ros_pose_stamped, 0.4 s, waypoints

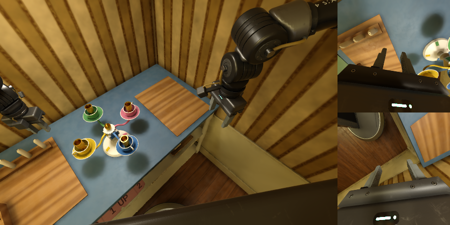R 410 -234 1081, 0 0 -100, 97 24 0, 70. L 540 467 953, 0 -1 -100, 2 -100 1, 39. Base. Camera 123 -11 1527, 59 -9 -80, -16 -99 0
right_pose: {position: {x: 0.4099, y: -0.2342, z: 1.0807}, orientation: {x: 0.618, y: 0.786, z: 0.001, w: 0.001}}
right_gripper: {position: 0.0698}
left_pose: {position: {x: 0.5396, y: 0.4671, z: 0.9530}, orientation: {x: 1.000, y: 0.009, z: -0.002, w: 0.003}}
left_gripper: {position: 0.0392}
base: {forward: 0.0000, left: 0.0000, turn_left: 0.000}

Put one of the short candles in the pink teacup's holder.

right_pose: {position: {x: 0.4100, y: -0.2344, z: 1.0805}, orientation: {x: 0.618, y: 0.786, z: 0.001, w: 0.001}}
left_pose: {position: {x: 0.5540, y: 0.5576, z: 0.8834}, orientation: {x: 0.975, y: 0.224, z: 0.000, w: 0.000}}
